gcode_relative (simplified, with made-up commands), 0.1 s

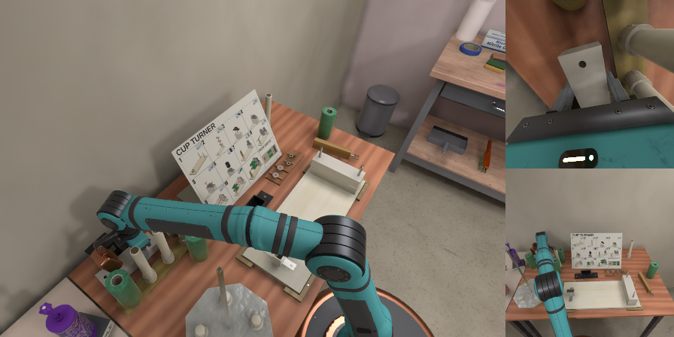R 843 44 39, 1 2 -100, -92 40 0, 56. Base. Camera 383 361 948, 19 -63 -76, -95 -31 2

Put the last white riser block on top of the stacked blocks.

G91 G1 X-0.1 Y0.1 Z18.3 A0.0 B0.0 C0.0 S46.5
